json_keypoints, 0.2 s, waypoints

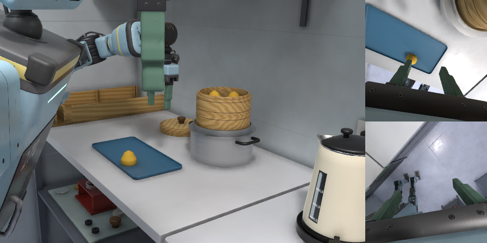R 342 -362 412, 0 0 -100, 0 -100 0, 110. L 374 382 196, -4 -4 -100, 67 -74 0, 60. Base. Camera 336 -792 477, 9 96 -28, 100 -9 2
{"right": {"points": [342.0, -362.1, 532.3, 342.2, -297.1, 412.3, 342.2, -427.1, 412.3]}, "left": {"points": [379.4, 386.5, 315.6, 401.3, 352.4, 195.8, 347.6, 411.9, 195.9]}, "base": [0.0, 0.0, 0.000]}

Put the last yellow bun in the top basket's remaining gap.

{"right": {"points": [342.1, -362.4, 533.1, 342.0, -297.3, 413.2, 342.1, -427.3, 413.1]}, "left": {"points": [316.8, 380.9, 241.9, 338.8, 345.3, 122.5, 279.5, 399.1, 122.4]}, "base": [0.1, -0.4, 0.000]}
